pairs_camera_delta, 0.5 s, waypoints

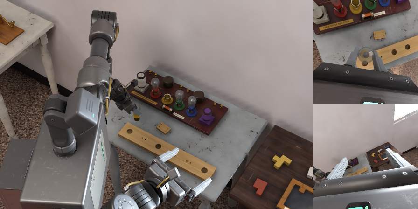R 89 168 1271, 66 -32 68, 69 62 -38, 110. L -92 22 2166, 44 41 80, 44 68 -59, 39. Base. Camera 1798, -1 -65 -76

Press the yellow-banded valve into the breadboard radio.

R: position x=+0 y=-1 z=+0 | L: position x=+60 y=-54 z=+35 rotation rx=-0.8 ry=-24.6 rz=-28.6 grip=-5 | base forward=+0 left=+0 turn_left=+0.0
